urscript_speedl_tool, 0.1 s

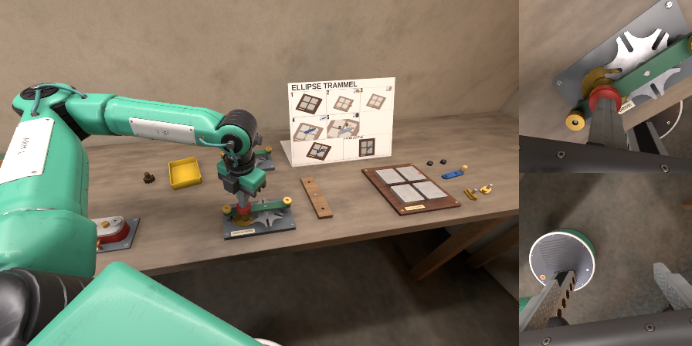R 527 71 -4, 0 100 0, 91 0 -41, 110. L -43 401 337, 0 100 0, 81 0 -58, 0. Base. Head 24 41. Camera 1332, 0 66 75, 100 0 0

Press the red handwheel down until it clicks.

speedl(in_tool([0.003, -0.003, 0.000, 0.00, 0.00, 0.00]), a=5) # right
rq_move(0) # right
speedl(in_tool([0.002, -0.002, -0.035, 0.00, 0.00, 0.00]), a=5) # left
rq_move(255) # left
set_base([0.000, 0.000, 0.00])
set_head([0.00, 0.00])
